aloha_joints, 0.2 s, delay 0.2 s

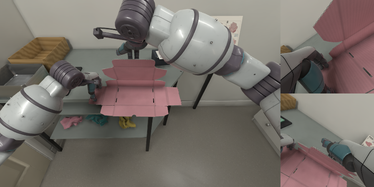R joints 104 26 -64 117 49 -107 74, 678 31 211, -4 0 -100, 100 -1 -4, 0, tips 83 118 98, 33 100 129, 6 105 138. L joints 59 42 -28 116 30 -84 38, 730 243 24, 5 -1 -100, -100 1 -5, 74, tips 21 -13 154, 30 -105 155, 6 -109 154. Torso joints 396. Base. Head 0 46. Camera 227 -1 528, 70 0 -72, 0 -100 0
[1.030, 0.739, -0.489, 2.032, 0.531, -1.459, 0.662, 0.62, 0.021, -0.013, 0.154, 0.030, -0.105, 0.155, 0.006, -0.109, 0.154, 1.821, 0.459, -1.124, 2.036, 0.850, -1.862, 1.292, 0.00, 0.083, 0.118, 0.098, 0.033, 0.100, 0.129, 0.006, 0.105, 0.138, 0.396, 0.000, 0.000, 0.000, -0.001, 0.799]

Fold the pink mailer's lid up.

[1.019, 0.737, -0.495, 2.024, 0.514, -1.441, 0.662, 0.72, 0.021, -0.005, 0.154, 0.030, -0.111, 0.155, 0.006, -0.112, 0.154, 1.794, 0.502, -1.268, 2.012, 0.943, -1.744, 1.359, 0.00, 0.084, 0.118, 0.098, 0.033, 0.099, 0.129, 0.006, 0.105, 0.138, 0.396, 0.000, 0.000, 0.000, 0.001, 0.797]
